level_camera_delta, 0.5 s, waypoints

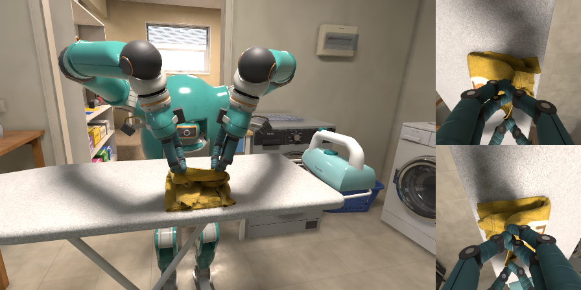R -86 201 515, 22 95 22, -18 -19 97, 0, tips 0 -3 144, 12 6 147, -12 -4 144. L 8 203 533, -29 95 13, 12 18 -98, 0, tips 0 3 145, 12 -5 146, -12 0 145. Camera 1165, 1 28 96, 100 -2 0

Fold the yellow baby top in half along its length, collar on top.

R499494505500500500501t500524485i500478488m500485490 L499494505500500500500t500475484i500521488m500518489
